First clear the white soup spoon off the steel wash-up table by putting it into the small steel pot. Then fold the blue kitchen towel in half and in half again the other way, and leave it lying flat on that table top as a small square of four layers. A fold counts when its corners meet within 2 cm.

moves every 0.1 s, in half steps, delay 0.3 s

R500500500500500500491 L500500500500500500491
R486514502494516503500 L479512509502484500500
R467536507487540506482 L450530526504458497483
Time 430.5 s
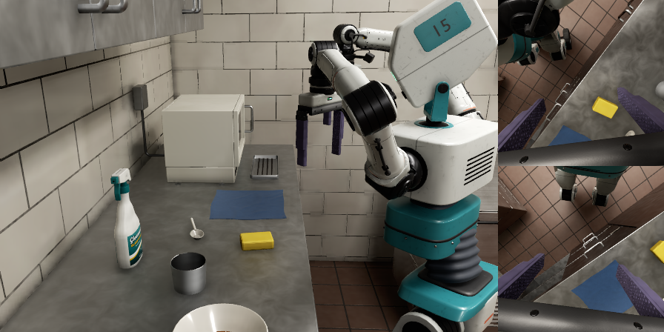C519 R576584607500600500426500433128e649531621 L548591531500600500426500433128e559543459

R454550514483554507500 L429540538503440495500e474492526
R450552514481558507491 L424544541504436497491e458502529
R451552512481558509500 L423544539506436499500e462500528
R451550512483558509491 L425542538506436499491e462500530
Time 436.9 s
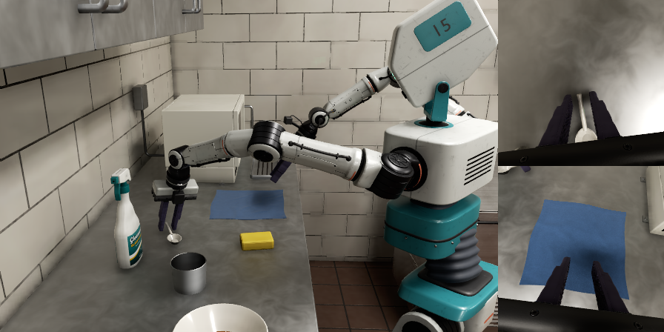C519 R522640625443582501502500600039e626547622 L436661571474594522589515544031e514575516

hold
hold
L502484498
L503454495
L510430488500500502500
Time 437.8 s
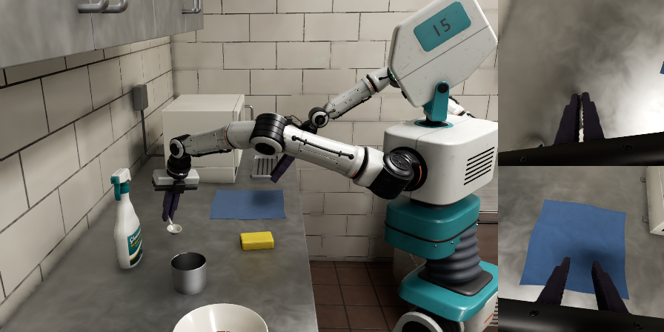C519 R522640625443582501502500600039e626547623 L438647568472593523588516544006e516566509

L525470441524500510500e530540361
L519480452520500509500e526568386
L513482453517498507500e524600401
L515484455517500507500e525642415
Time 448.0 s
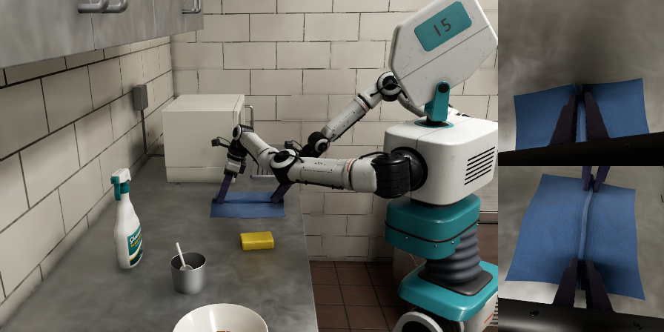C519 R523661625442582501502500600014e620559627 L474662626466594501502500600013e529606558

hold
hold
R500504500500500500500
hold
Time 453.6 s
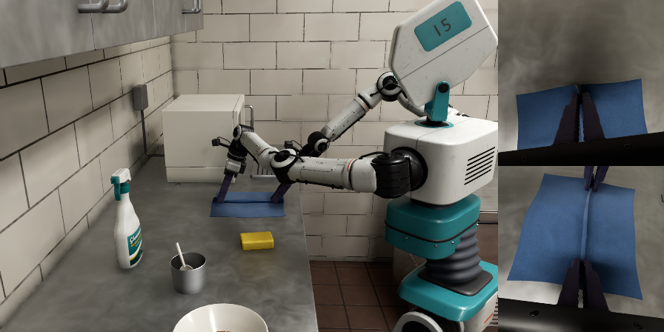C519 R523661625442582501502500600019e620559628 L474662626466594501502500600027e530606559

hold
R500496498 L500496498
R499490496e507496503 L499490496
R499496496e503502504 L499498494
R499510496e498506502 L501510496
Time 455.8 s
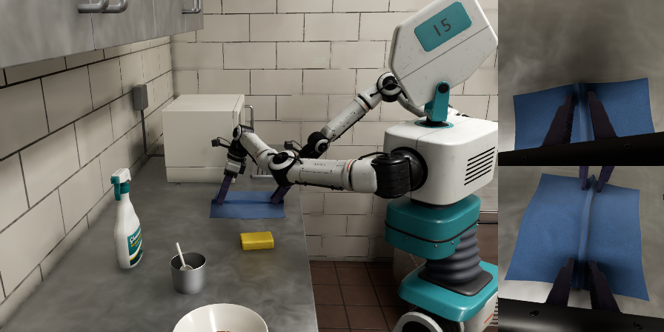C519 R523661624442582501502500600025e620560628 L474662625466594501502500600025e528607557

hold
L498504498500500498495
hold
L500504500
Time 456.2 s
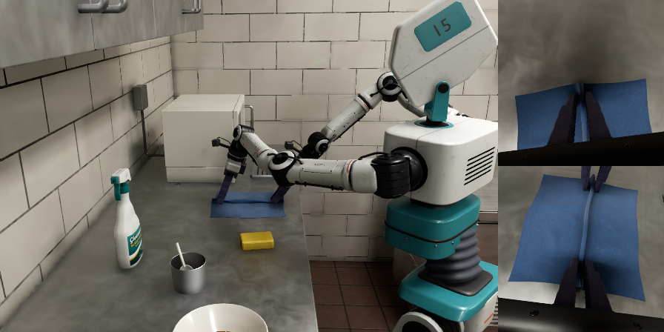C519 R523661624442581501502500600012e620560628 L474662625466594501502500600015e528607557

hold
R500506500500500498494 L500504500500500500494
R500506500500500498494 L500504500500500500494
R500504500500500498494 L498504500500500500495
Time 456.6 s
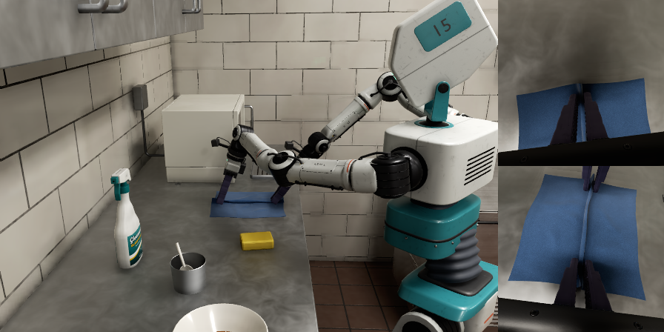C519 R523661624442581501502500600012e620560628 L474662625466594501502500600012e528607557

hold
hold
hold
hold
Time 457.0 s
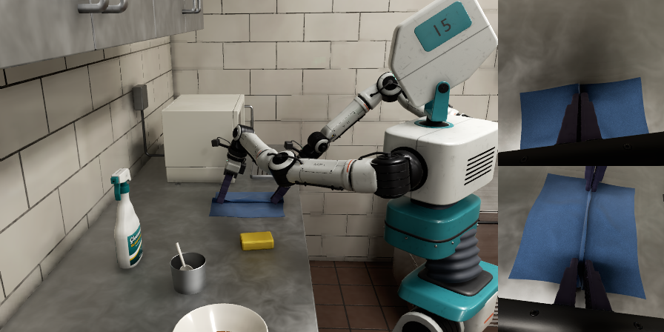C519 R522661624442582501502500600006e620560628 L474662625466594501502500600002e528607557

hold
R502506500500500500490
hold
hold
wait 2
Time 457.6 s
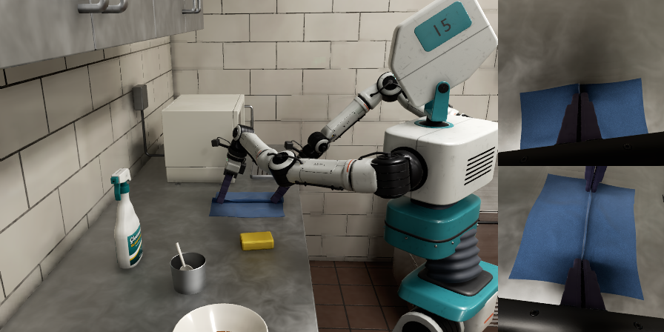C519 R523661624442581501502500600002e620560628 L474662625466594501502500600002e528607557

hold
R500480502e513500518 L498480500
R501454504e527496532 L498454502
R501438506e532490533 L501436504
R501436506502500500500e528484520 L503434506
R499432508504498499500 L499432508504498501500
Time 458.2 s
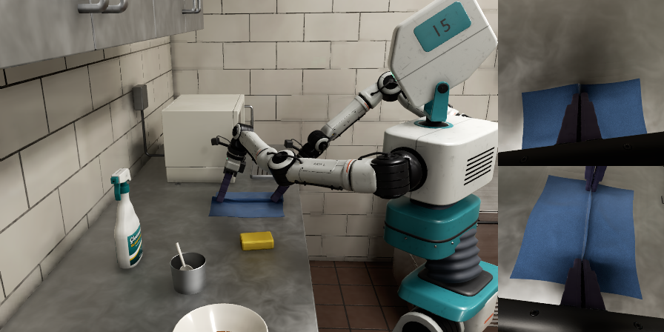C519 R522657625442582501502500600002e623559631 L474658626466594501502500600002e528605557

R500430510506498499500 L499430508506496501500
R497428519510494500500 L498426511510494500500
R494430527514488502500 L495430509514490502500
R484448541521478503500 L490450502521478503500
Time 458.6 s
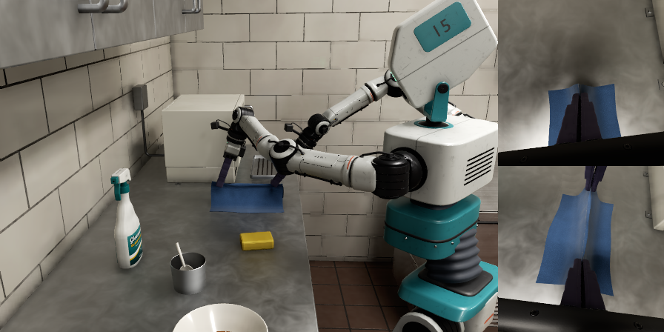C519 R523642626443582503501497600002e629555634 L474643627466594503501497600002e529596559

R474468551525468504500 L483470495525466502500
R468486554523462504500 L480488489525460502500
R471496549521462505500 L482496489521464503500
R485500531514478502500 L489500494512478502500
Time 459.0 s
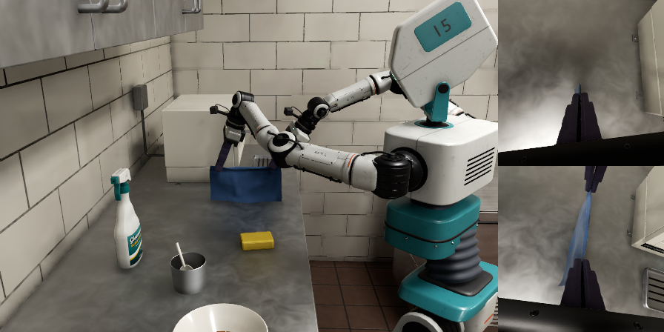C519 R520630635441580506485483597002e632556638 L472631628463592511485482597002e526593556

R495500509506492501500 L495500497504492501500
hold
R500500500
hold
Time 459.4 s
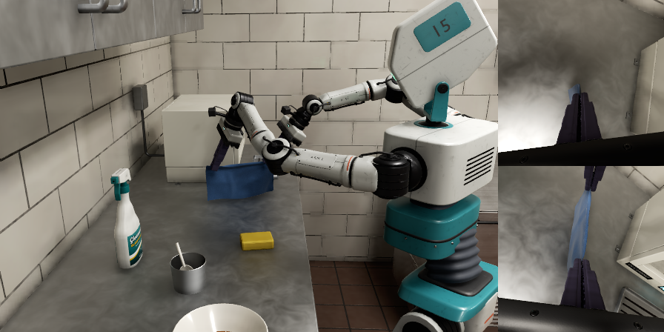C519 R516630641439579503469473591002e631563642 L469630626460590514469472591002e524596552

L500500500
hold
hold
hold
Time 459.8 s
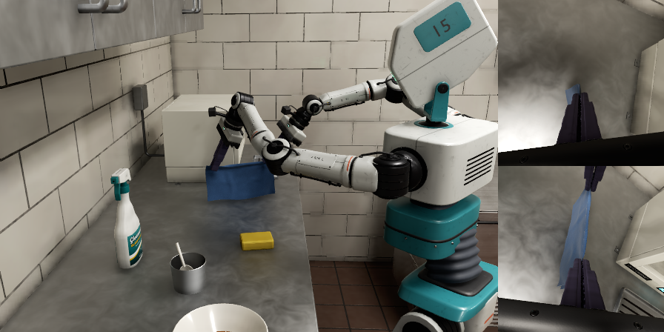C519 R516630641438579503469472591002e631563643 L469630626459590514469472591002e524596552

hold
hold
hold
hold
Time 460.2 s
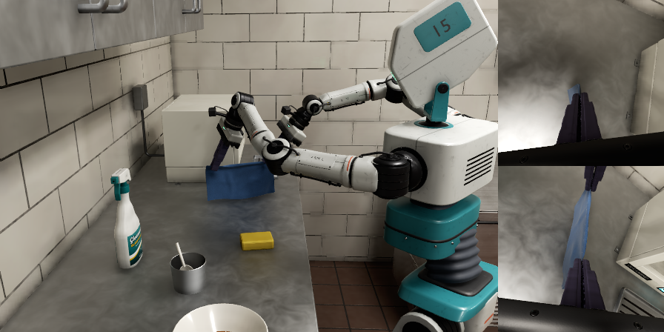C519 R516630641438579503469473591002e631563643 L469630626459590514469472591002e524596552

hold
hold
hold
hold
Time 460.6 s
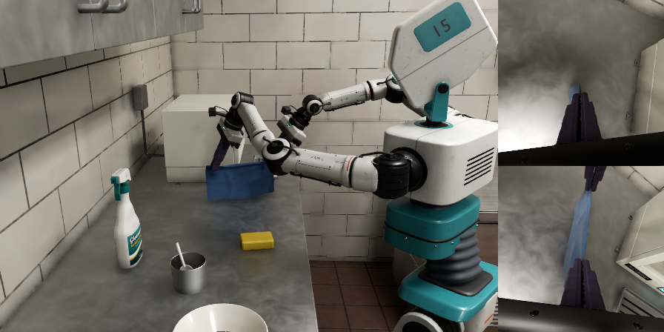C519 R516630641438579503469472591002e631563642 L469630626459590514469472591002e524596552

hold
hold
hold
hold
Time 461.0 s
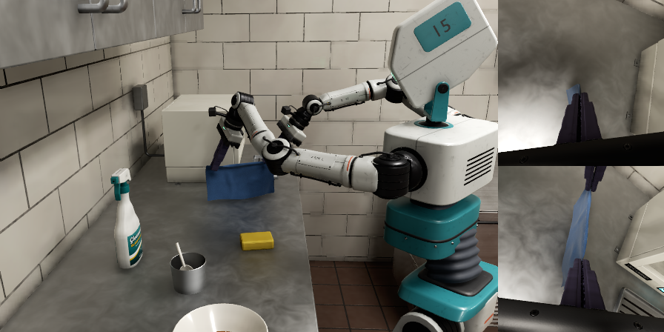C519 R516630641438579503469472591002e631563642 L469630626459590514469472591002e524596552

R501512494515500504500 L501512494515500506500
R504522487530500509500 L504522487528500510500
R504526477534500511500e487442441 L504530477534500509500
R510530476532502511500e479452434 L508530476532500509500e477576408
R512536476528502510500e476470441 L510534474530500509500
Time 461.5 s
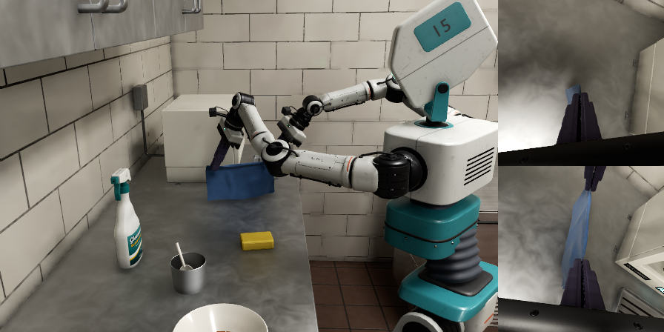C519 R516632641437577508470465589002e631558638 L470632625456588520470465589002e519604543

R513540468526500508500e477500469 L511540468528500510500
R514544461526500508500e476530504 L512544462526500508500
R513544457524500508500e475552520 L514546459523500506500
R511542456522500509500e473562523 L513544457521500507500
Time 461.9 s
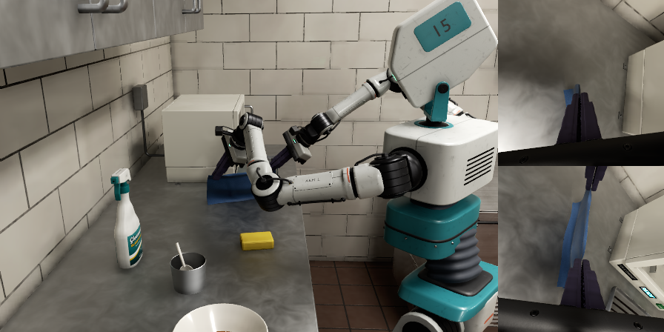C519 R518639635431568526473443578002e626552627 L471639620450577540474443578002e515619522

R511538458519500507500e475566518 L513542457517500507500
R514534459515500508500e473560506 L514538459515500506500
R514532461513500506500e475548498 L514536459512500502500
R514530459511500504500e477546496 L512530460511500502500
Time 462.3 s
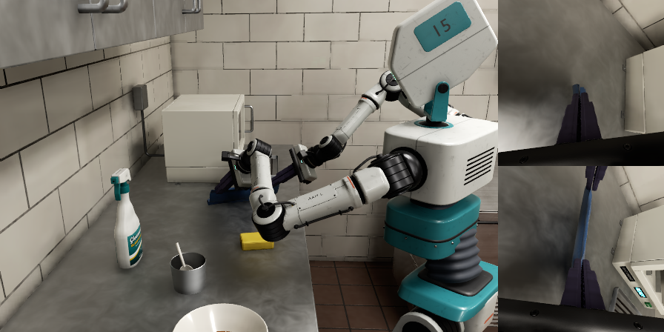C519 R521648626428559536477429567002e620564632 L475648611446566552477429567002e518627502

R514530459509500503500e478540489 L512528462507500503500
R512526464507500503514e480538489 L512526464507500503514
R508516476e487526492 L508518474
Re496510499
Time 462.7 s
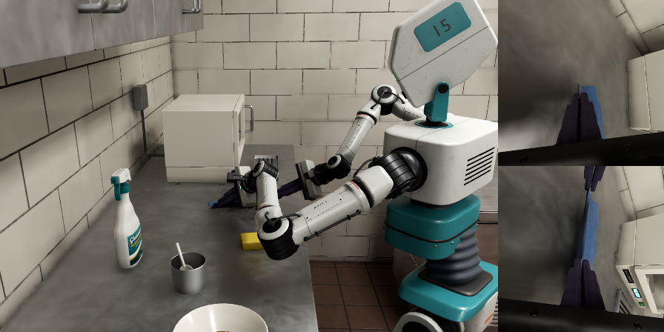C519 R524655617425552541479423560002e615574630 L478656602444560558479423560002e521628487

R500502500
hold
hold
R507490481 L507490481
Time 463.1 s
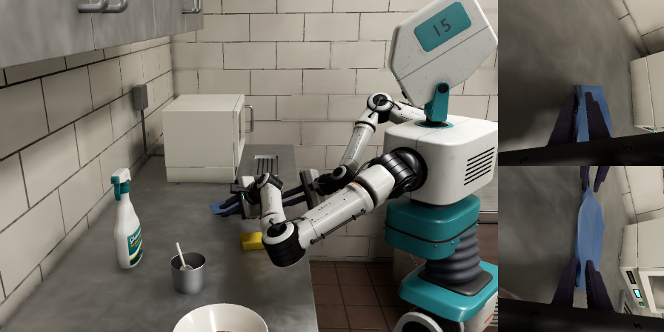C519 R525658612425550543480421558016e613578630 L479659597444557559480421558016e522627483

R514474461498500498500 L514476461498500498500
R517454453491500495500 L515454453489500496500
R516438463483500493506 L514440461481502495503
R527430492474500492500 L515434477471510495500
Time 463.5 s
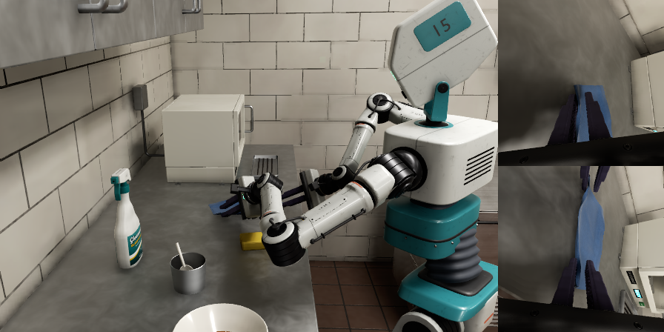C519 R526657610425551542480421559016e613576629 L480657595444558559480421558016e522624479

R542432522474500492518 L517436491465520496509
R559456561483500495500e589458573 L521458517464536500500
R570484594493500497513e597474575 L520486537466550503507
R574498608e605490576 L520502547470556505500
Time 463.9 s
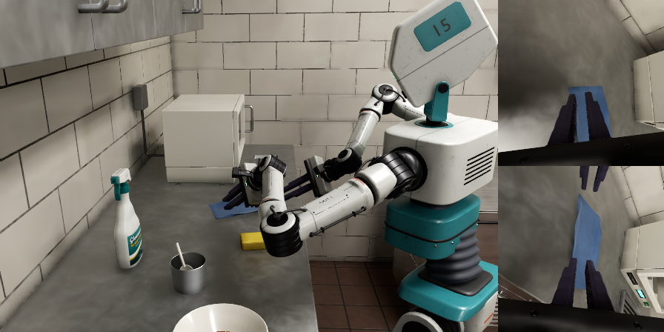C519 R532643605428560534476432569024e623566637 L483644588449569551481433571025e518617482

R574502610500500500512e612498569 L520504547473556506507
R576502609e621502560 L519506545473556508500
R576502609500502500512e627506548 L518506546473556508506
R574500610 L518506546473556506500
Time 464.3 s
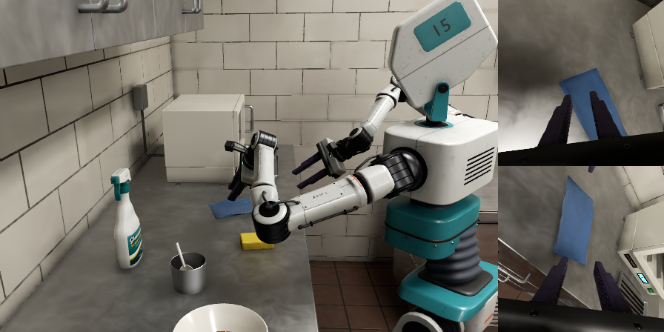C519 R547639625429563531475436572056e646563653 L488641595466580549512453587039e514616495

R572500606500500500509e635534531 L519506545473556506507
R569500600e629548522 L519506544475556508500
R561502587e607546509 L517506542475556508504
R535500551e559526501 L515506542473556508500
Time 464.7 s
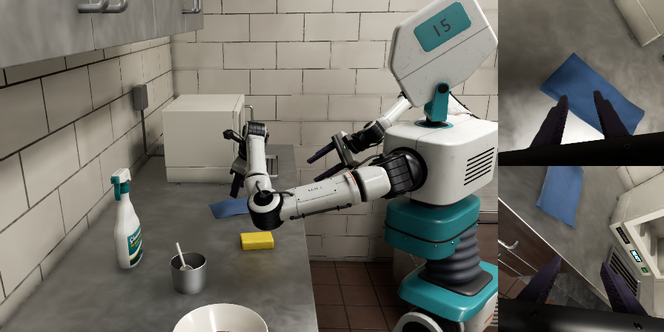C519 R563639648428562531475436573079e675567662 L492642605481589542551472581052e513614511

R511500516e516508499 L515504542473556506500
R500500502e500500500 L515504540473556506500
Re498500500 L514504536475552508500
L508502523485532506500
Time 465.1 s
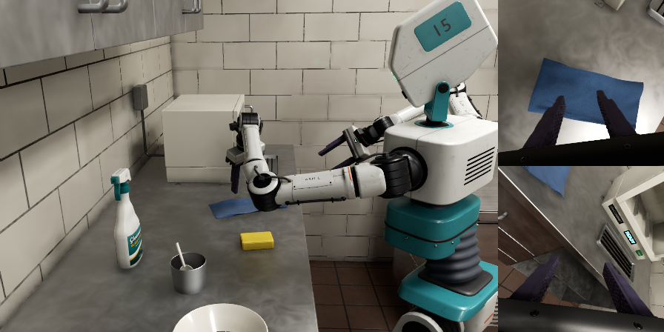C519 R574639663428562531475436573080e690573663 L496644615492595529582490556056e514608530

R500500500 L501500508496512503500
hold
hold
L502526498500496500500
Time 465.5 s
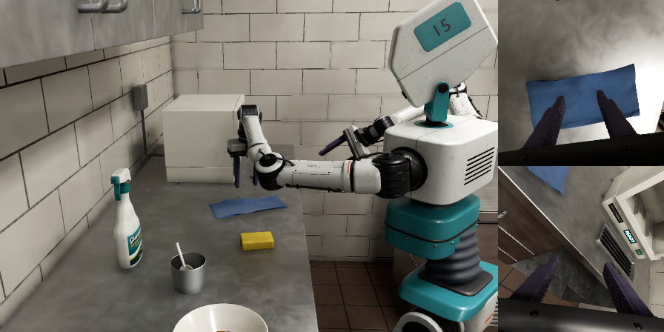C519 R574639663428562531475436573080e690574663 L498644621495599516596500529056e518603541

L501552496
L501564494500496500500
L503558495500496500500
L503544495
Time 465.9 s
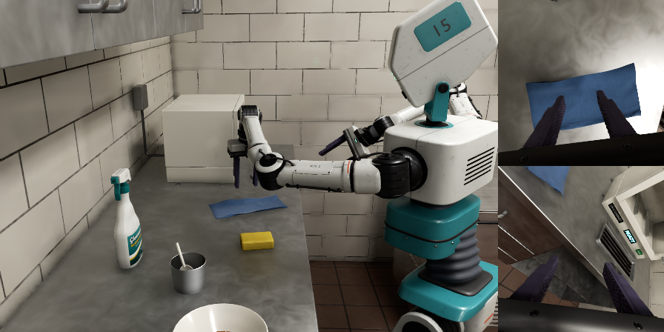C519 R574639663428562531475436573080e690574663 L498648621495599516595500530056e518606540

L502532498500498500500
L500526498
L502522500
L500512500
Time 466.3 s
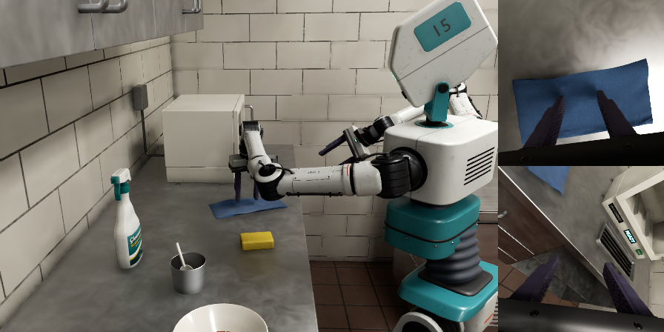C519 R574639663428563531475436573080e690574663 L499659620494599516595500532056e518611537

L500506500
hold
hold
L500506500500500500490
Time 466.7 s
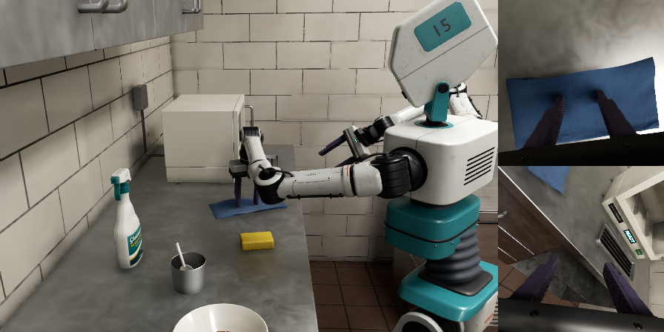C519 R574639663428562531475436573080e690573663 L499662620494598516594500533056e518612537

L500506500500500500490
L500506500500500500490
L500506500500500500490
L502506498500500500490
L502506498500500498490
L500506500498500498490
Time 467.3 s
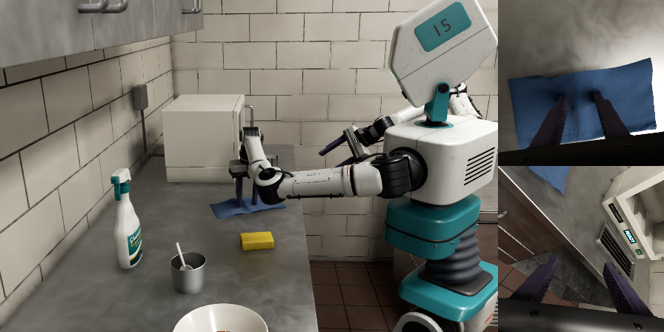C519 R574639663428562531475436573080e690574663 L499662620494598517594500533046e518612537

L500506500498500500490
L500506500500500500490
L500506498500500500490
L500506498500500500490
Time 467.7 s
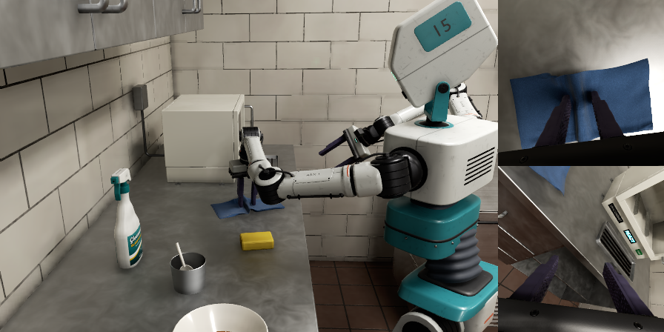C519 R574639663428562531475436573080e690574663 L499662620494598516594500533026e518612537

L502506500500500500492
L502506500498500498492
hold
hold
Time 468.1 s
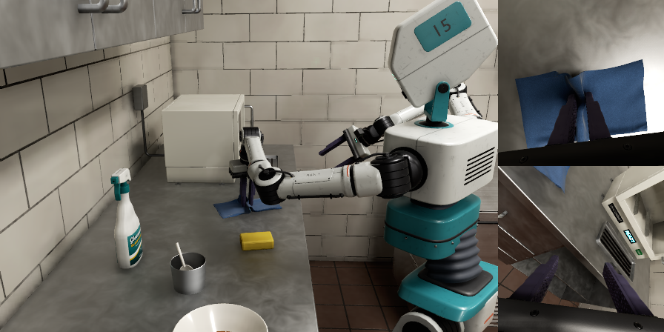C519 R574639663428562531475436573080e690574663 L499662620494598517594500533008e517612536

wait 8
L500506500500500500500
hold
hold
hold
hold
hold
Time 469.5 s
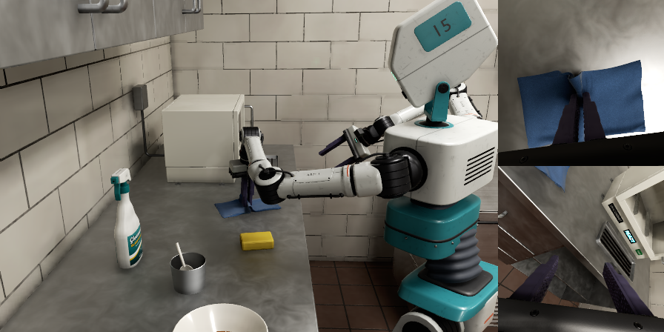C519 R574639663428562531475436573080e690574663 L499662620494598516594500533008e518612537

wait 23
L502506500500500500540
L502506500500500500540
L500506500500502498540
L500506500500502498540
L502506500500500500540
L502506498500500500529
L500506498
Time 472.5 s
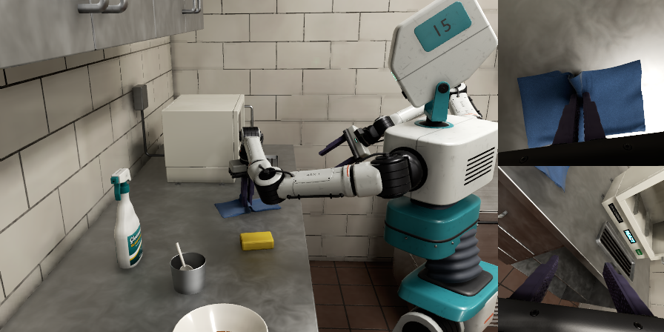C519 R574639663428562531475436573080e690574663 L499662620495598517595500533027e518612537

hold
hold
hold
hold
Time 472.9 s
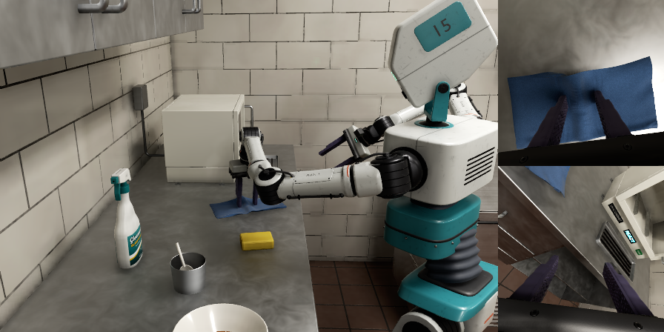C519 R574639663428562531475436573080e690574663 L499662620494598517595500533054e518612536

hold
L502498500
L502492500
L504492501
L504498501
L502506502
L502512502
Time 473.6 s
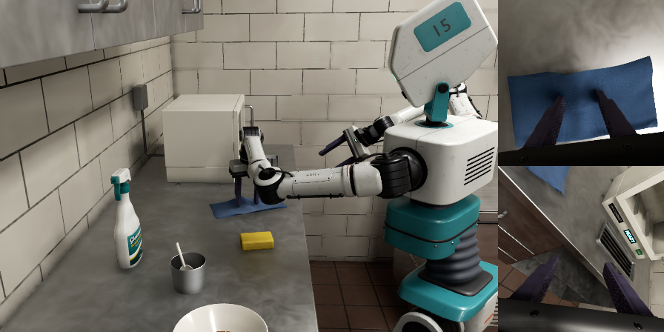C519 R574639663428563531475436573080e690574663 L499661620495598516594500533056e517612537

L502510502
L502506500500500500497
L500506500498500500490
L500506500498500500490
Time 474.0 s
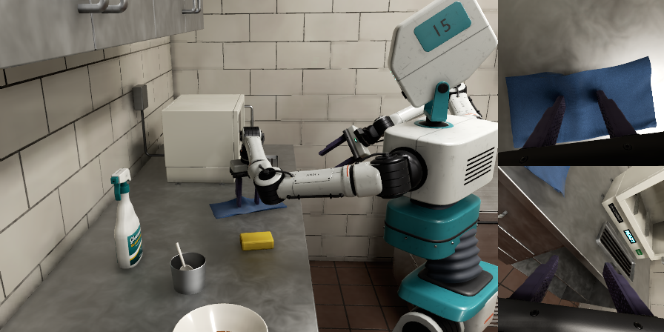C519 R574639663428562531475436573080e690573663 L500662620494598517595500533056e518612537

L500506500500500500490
L500506498500500500509
hold
hold
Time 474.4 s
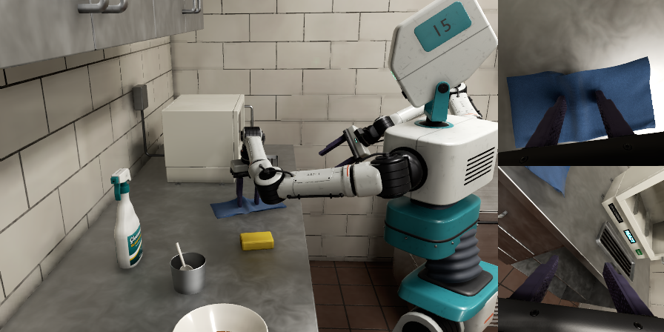C519 R574639663428562531475436573080e690574663 L500662620494598516595500533046e518612537

L500506498500498498490
L500506498500500498490
L498506498498500500490
L498506498498500500490
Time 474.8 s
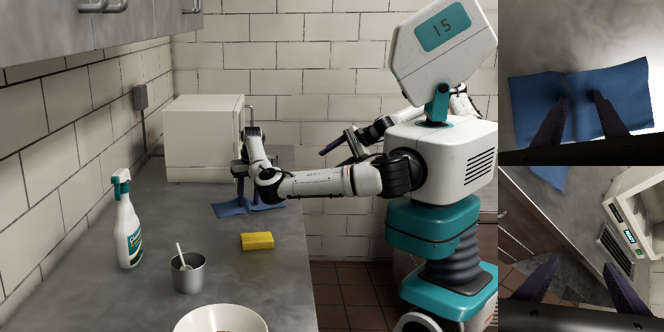C519 R574639663428562531475436573080e690574663 L500662620494598517594500533055e518612537

L500506498500500500490
L500506498500500500490
L500506498500500500490
L500506498500500500490
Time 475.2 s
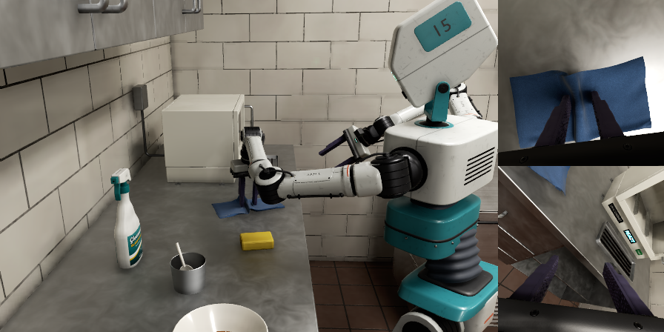C519 R574639663428562531475436573080e690574663 L500662620494598517595500533045e518612537

L500506498500500500490
L500506498498500498490
L500506500498500498490
L500506500500500500490
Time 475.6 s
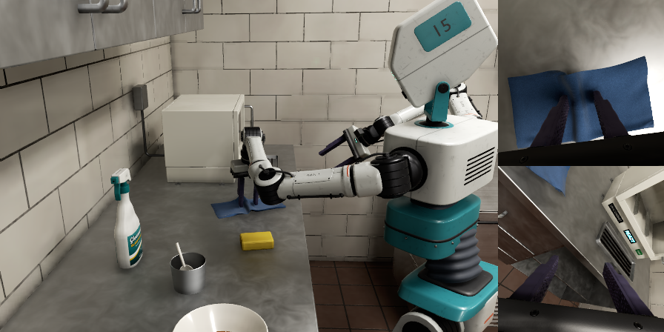C519 R574639663428562531475436573080e690574663 L500662620494598517595500533035e518612537

L500506498500500500490
L500506498500500500490
L500506498498500500490
hold
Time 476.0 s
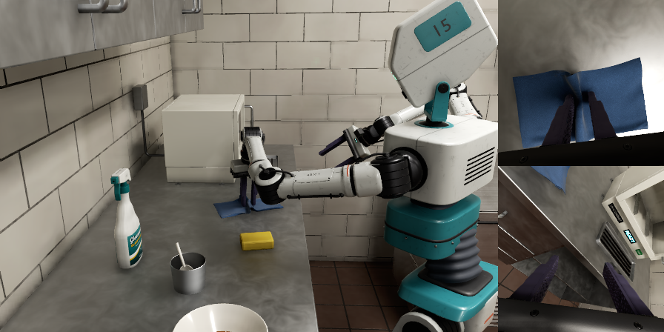C519 R574639663428562531475436573080e690574663 L500662620494598517595500533025e518612537

L498506498500498500490
L498506500500498500492
L500506498500500498492
L500506498500500498492
